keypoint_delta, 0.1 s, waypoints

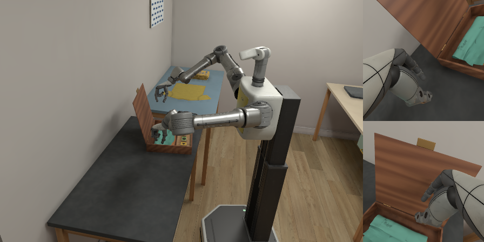R -112 831 1891, -5 92 -38, -100 -3 5, 16, tips 15 28 134, 16 74 136, 7 47 80, -11 43 71. L -95 943 1532, 0 100 2, 83 1 -56, 17, tips 15 -27 135, 16 -74 136, 7 -47 80, -11 -44 71. Base. Camera 1118, 2 46 89, 100 -4 0

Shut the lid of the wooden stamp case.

R452416502491488476501488476t500499500i500500500m500500499r500500499 L498497480503500491499501501t499501499i500500499m500500500r500500499 B500500501
